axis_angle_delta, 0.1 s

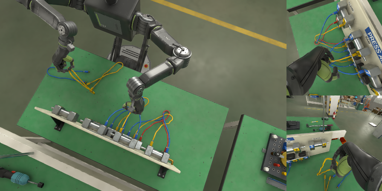R 482 -31 1210, 27 32 -91, 77 -64 0, 0, tips 18 36 107, 19 50 108, 7 45 63, -10 43 56, -22 42 51. L 539 330 1128, 39 -51 -76, 1 -83 56, 14, tips 17 -26 107, 18 -68 107, 7 -44 74, -10 -40 66, -21 -39 59. Base. Camera 653 462 2110, -22 -9 -97, -39 92 0

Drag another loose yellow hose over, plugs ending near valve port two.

right position: 1.9 4.1 -0.1; rotation: 0.01 -0.03 1.00 15.0; gripper: 0.0; thumb: 0.3 2.5 -1.8; index: 0.6 -2.2 -2.0; middle: 0.0 0.0 0.0; ring: 0.0 0.0 0.0; little: 0.0 0.0 0.0
left position: 0.0 0.0 0.0; gripper: 1.4; thumb: 0.0 0.0 0.0; index: 0.0 0.0 0.0; middle: 0.0 0.0 0.0; ring: 0.0 0.0 -0.1; little: 0.0 0.0 0.0
base: 0.0 0.0 0.0
